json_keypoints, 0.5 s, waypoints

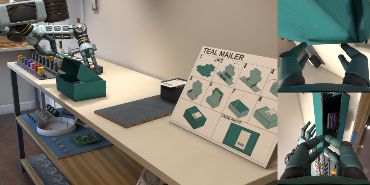R 417 19 1023, 71 -1 -70, -70 1 -71, 0, tips 19 -4 131, 19 9 131, -19 6 131, -19 -7 131. L 607 27 924, -4 -69 -72, 44 63 -63, 84, tips 18 50 131, 19 -50 131, -19 -50 131, -19 50 131. Base. Camera -53 -1491 1275, 50 82 -28, 85 -52 -1
{"right": {"points": [331.7, 19.9, 1107.4, 424.0, 18.7, 1030.0, 409.9, 18.8, 1015.8], "thumb": [18.6, -3.8, 130.7], "index": [18.6, 8.7, 131.5], "middle": [-18.6, 5.9, 130.7], "ring": [-18.6, -6.9, 130.7]}, "left": {"points": [612.0, 110.5, 1010.4, 629.9, 60.4, 891.0, 583.7, -5.4, 956.9], "thumb": [18.3, 50.2, 130.8], "index": [18.6, -50.0, 131.5], "middle": [-18.6, -50.1, 131.3], "ring": [-18.6, 49.7, 131.1]}, "base": [0.0, 0.0, 0.000]}

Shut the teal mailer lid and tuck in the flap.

{"right": {"points": [340.5, 17.2, 1088.7, 432.5, 17.0, 1011.1, 418.4, 17.0, 996.9], "thumb": [18.8, 9.4, 121.7], "index": [18.6, -14.7, 115.9], "middle": [-18.6, -17.1, 115.4], "ring": [-18.6, 16.4, 115.5]}, "left": {"points": [609.4, 111.3, 1008.2, 625.8, 61.9, 888.3, 582.7, -5.2, 955.1], "thumb": [18.3, 49.6, 131.4], "index": [18.6, -50.3, 131.4], "middle": [-18.6, -50.4, 131.3], "ring": [-18.6, 50.1, 131.1]}, "base": [0.2, -0.1, 0.000]}
